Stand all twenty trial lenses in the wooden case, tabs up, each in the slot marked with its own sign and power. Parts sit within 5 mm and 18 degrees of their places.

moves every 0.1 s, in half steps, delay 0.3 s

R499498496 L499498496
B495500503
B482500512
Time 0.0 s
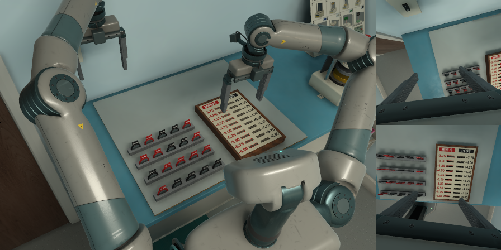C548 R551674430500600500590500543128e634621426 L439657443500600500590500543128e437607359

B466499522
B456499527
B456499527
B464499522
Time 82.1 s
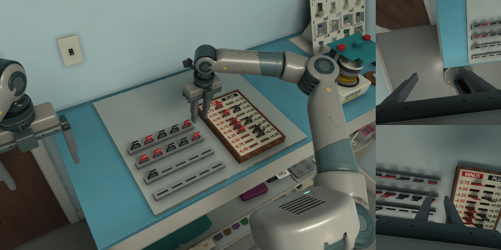C548 R515707438500600501586499551036e600640428 L425651345500600500585500552128e414604263

R416504381e405486483
R416506381e399488478
R416508381e396490475
R417508383e395492471
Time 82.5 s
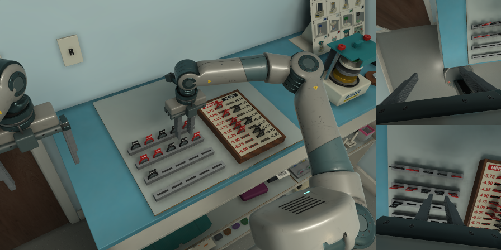C548 R500708417500600501586499551036e586637426 L424651345500600500585500552128e414604263

R423508392e401496469
R433508403e411498468
R447506422e429500473
R461504441e446502479
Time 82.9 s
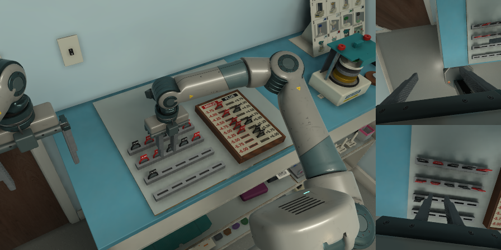C548 R487709401500600501586499551036e570634421 L424651345500600500585500552128e414604263

R476502463e467502487
hold
hold
hold
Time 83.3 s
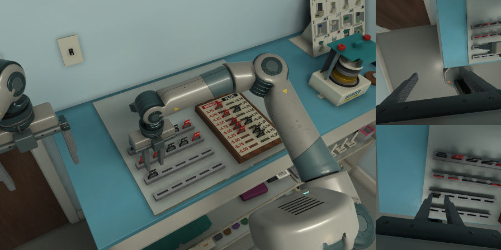C548 R480710391500600501586499551036e560634417 L424651345500600500585500552128e414604263

hold
hold
hold
R504498501
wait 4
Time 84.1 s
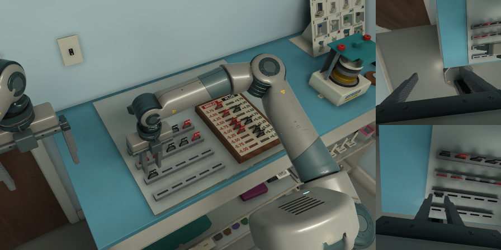C548 R479711390500600500586500551036e559634417 L424651345500600500585500552128e414604263

R504518499
R506536498
R506542498
R504534501
R504522501
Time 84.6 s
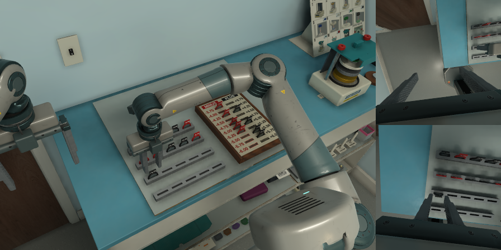C548 R479712390500600501586500551036e559635418 L424651345500600500585500552128e414604263

hold
hold
hold
R502498499500500500464
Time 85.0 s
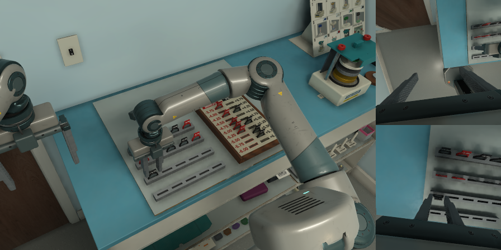C548 R480717390500600500586500551036e559638419 L424651345500600500585500552128e414604263

hold
hold
hold
R504494499
